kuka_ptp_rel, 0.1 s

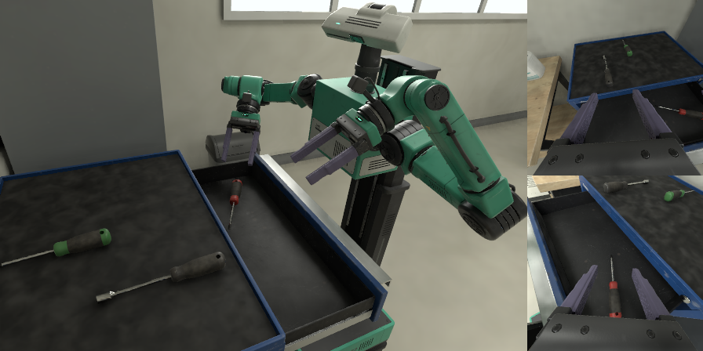R joints 44 66 -32 129 -95 64 -1, 404 -52 1000, 44 60 -67, 81 -58 1, 64. L joints -17 78 68 127 -89 85 22, 402 270 1154, 81 -13 -57, -14 -99 3, 65. Torso joints 695. Camera 733 732 1475, -40 -75 -52, -90 43 6

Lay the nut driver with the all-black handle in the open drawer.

R: PTP_REL {A1 0.36, A2 0.89, A3 1.51, A4 0.79, A5 0.75, A6 -0.51, A7 1.80}
L: PTP_REL {A1 -1.77, A2 4.20, A3 -3.17, A4 -2.39, A5 -1.97, A6 -2.98, A7 2.45}
L: GRIP(62.9)
